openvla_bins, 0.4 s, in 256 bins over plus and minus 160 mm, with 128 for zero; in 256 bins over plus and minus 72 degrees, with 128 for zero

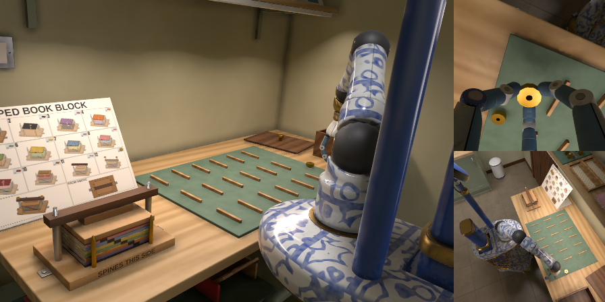R 390 34 1409, -8 95 31, -79 13 -60, 26, tips 0 -21 146, 18 10 146, -18 10 146. Base. Camera 508, 8 -95 -31

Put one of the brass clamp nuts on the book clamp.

128 122 126 128 128 128 19 128 129 127 126 127 126 130 126 127 128 128 128
